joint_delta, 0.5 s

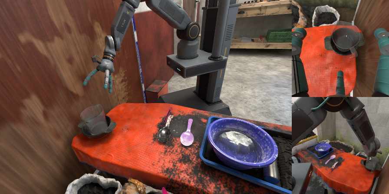R joints -11 46 96 83 29 -6, 697 238 706, 47 53 -71, 41 -84 -36, 142, tips 0 -82 147, 71 41 146, -71 41 147. Torso joints 296. Camera 593 921 1024, -16 -83 -54, -96 26 -12

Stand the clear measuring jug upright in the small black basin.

done
